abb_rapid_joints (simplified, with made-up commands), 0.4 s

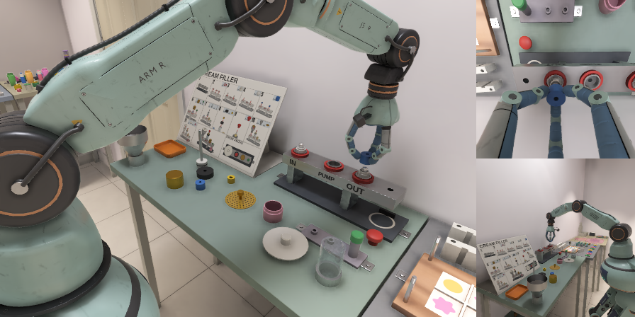R joints 38 50 56 5 69 -78, 507 -406 173, 1 0 -100, 79 61 1, 24, tips 0 -20 146, 18 11 146, -16 10 146. Torso joints 285. Base. Camera -219 -379 519, 81 35 -48, 40 -92 0
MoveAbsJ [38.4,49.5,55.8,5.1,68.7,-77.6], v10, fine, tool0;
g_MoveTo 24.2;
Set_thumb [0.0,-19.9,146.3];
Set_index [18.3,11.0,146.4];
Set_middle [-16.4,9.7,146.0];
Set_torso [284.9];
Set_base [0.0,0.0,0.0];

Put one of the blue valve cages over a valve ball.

MoveAbsJ [38.3,51.0,56.2,5.1,66.7,-77.6], v50, fine, tool0;
g_MoveTo 9.7;
Set_thumb [0.0,-11.4,143.1];
Set_index [8.3,4.2,142.0];
Set_middle [-5.5,3.0,141.1];
